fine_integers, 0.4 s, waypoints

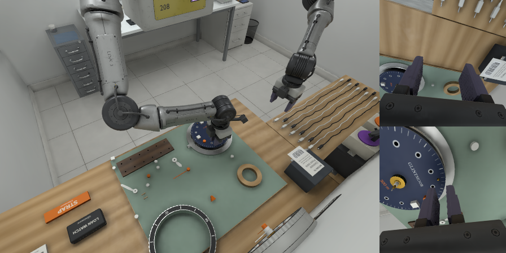R 401 -36 94, 0 0 -100, 99 -10 0, 15. L 450 248 191, 0 1 -100, 100 9 0, 60. Base. Camera 736 -409 756, -52 37 -77, 56 83 2
40051,-3605,9430,-23344,-21020,10,1506,45041,24758,19109,-21186,-23111,-38,6000,0,0,0

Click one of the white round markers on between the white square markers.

46303,68,7533,-24910,-19194,-50,2262,45045,24767,19105,-21190,-23111,-33,6000,0,3,0
